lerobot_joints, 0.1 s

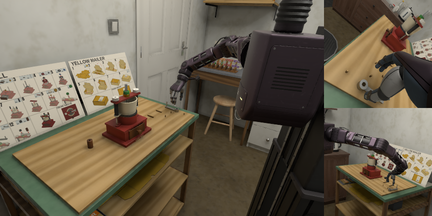R joints 77 84 -113 70 146 -58 -107, 356 -468 84, 0 0 -100, 43 90 0, 56, tips 13 5 105, 20 74 106, 6 73 105, -8 33 55, -18 33 50. Torso joints 719. Base. Camera 238 556 523, 18 -88 -43, -97 -22 5
{"j1.pos": 77.1, "j2.pos": 84.1, "j3.pos": -113.2, "j4.pos": 70.4, "j5.pos": 146.5, "j6.pos": -58.4, "j7.pos": -106.6, "grip.pos": 70, "thumb_x.pos": 12.8, "thumb_y.pos": 4.9, "thumb_z.pos": 104.6, "index_x.pos": 20.1, "index_y.pos": 73.9, "index_z.pos": 105.5, "middle_x.pos": 5.7, "middle_y.pos": 73.4, "middle_z.pos": 105.4, "ring_x.pos": -8.0, "ring_y.pos": 33.4, "ring_z.pos": 55.4, "little_x.pos": -17.9, "little_y.pos": 33.0, "little_z.pos": 49.7, "t1.pos": 718.5, "forward.pos": 0.0, "left.pos": 0.0, "turn_left.pos": 0.0}

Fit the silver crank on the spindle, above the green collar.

{"j1.pos": 75.3, "j2.pos": 82.9, "j3.pos": -113.6, "j4.pos": 69.0, "j5.pos": 148.5, "j6.pos": -57.5, "j7.pos": -108.6, "grip.pos": 62, "thumb_x.pos": 12.8, "thumb_y.pos": 9.9, "thumb_z.pos": 104.6, "index_x.pos": 20.1, "index_y.pos": 69.9, "index_z.pos": 105.5, "middle_x.pos": 5.7, "middle_y.pos": 68.4, "middle_z.pos": 105.4, "ring_x.pos": -8.1, "ring_y.pos": 33.3, "ring_z.pos": 55.4, "little_x.pos": -17.7, "little_y.pos": 33.0, "little_z.pos": 49.8, "t1.pos": 718.5, "forward.pos": 0.2, "left.pos": 0.0, "turn_left.pos": 0.0}
